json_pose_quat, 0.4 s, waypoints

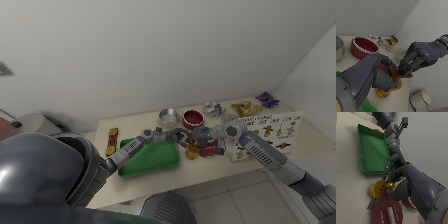R 425 -26 175, 0 0 -100, 14 99 0, 19, tips 15 31 123, 24 63 124, 7 66 125, -10 42 57, -22 41 51. L 434 26 152, -15 -94 -30, -99 16 0, 39, tips 15 -20 124, 24 -74 125, 6 -74 125, -10 -40 66, -22 -39 60. Base. Head 20 49. Camera 106 28 761, 62 23 -75, 35 -94 0
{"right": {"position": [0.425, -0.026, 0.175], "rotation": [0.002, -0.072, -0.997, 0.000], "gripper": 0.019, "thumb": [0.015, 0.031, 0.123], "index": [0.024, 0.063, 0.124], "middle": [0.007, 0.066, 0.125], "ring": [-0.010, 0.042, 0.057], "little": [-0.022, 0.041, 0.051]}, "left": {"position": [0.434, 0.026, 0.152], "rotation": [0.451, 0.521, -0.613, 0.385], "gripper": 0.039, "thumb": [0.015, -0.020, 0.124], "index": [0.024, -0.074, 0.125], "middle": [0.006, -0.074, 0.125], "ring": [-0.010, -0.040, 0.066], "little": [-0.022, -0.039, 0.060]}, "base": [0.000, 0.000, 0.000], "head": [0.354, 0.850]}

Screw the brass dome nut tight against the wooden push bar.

{"right": {"position": [0.424, -0.025, 0.175], "rotation": [0.000, -0.434, -0.901, 0.001], "gripper": 0.003, "thumb": [0.017, 0.051, 0.116], "index": [0.022, 0.055, 0.122], "middle": [0.006, 0.052, 0.120], "ring": [-0.010, 0.043, 0.056], "little": [-0.021, 0.041, 0.052]}, "left": {"gripper": 0.040, "index": [0.024, -0.075, 0.125], "middle": [0.006, -0.075, 0.125], "little": [-0.021, -0.039, 0.060]}}
